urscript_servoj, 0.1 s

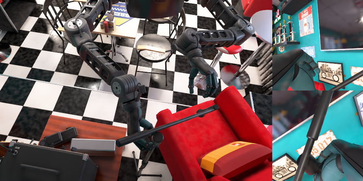R joints 89 34 -83 68 -120 37 -70, 815 -152 683, 48 75 -45, 79 -60 -15, 9, tips 11 36 124, 21 57 125, 4 62 125, -14 60 122. L joints 79 27 -73 106 6 -90 108, 654 47 707, 72 -20 -67, -65 -54 -54, 44, tips 15 -18 124, 21 -77 125, 4 -77 125, -12 -77 122. Torso joints 584. Base. Camera 972 -276 1331, -49 11 -86, 14 99 5
servoj([1.5508, 0.6001, -1.4408, 1.1842, -2.0972, 0.6466, -1.2195]) # right
rq_move(232) # right
set_thumb([0.011, 0.036, 0.124]) # right
set_index([0.021, 0.057, 0.125]) # right
set_middle([0.004, 0.062, 0.125]) # right
set_ring([-0.014, 0.060, 0.122]) # right
servoj([1.3776, 0.4665, -1.2791, 1.8541, 0.1035, -1.5733, 1.8791]) # left
rq_move(138) # left
set_thumb([0.015, -0.018, 0.124]) # left
set_index([0.021, -0.077, 0.125]) # left
set_middle([0.004, -0.077, 0.125]) # left
set_ring([-0.012, -0.077, 0.122]) # left
set_torso([0.584])
set_base([0.000, 0.000, 0.0000])

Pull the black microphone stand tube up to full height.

servoj([1.5710, 0.5977, -1.4281, 1.1723, -2.0648, 0.6558, -1.2482]) # right
rq_move(255) # right
set_thumb([0.020, 0.073, 0.103]) # right
set_index([0.020, 0.037, 0.115]) # right
set_middle([0.005, 0.051, 0.120]) # right
set_ring([-0.012, 0.051, 0.119]) # right
servoj([1.3784, 0.4640, -1.2793, 1.8481, 0.1020, -1.5693, 1.8793]) # left
rq_move(137) # left
set_thumb([0.015, -0.017, 0.124]) # left
set_base([0.000, 0.000, -0.0001])
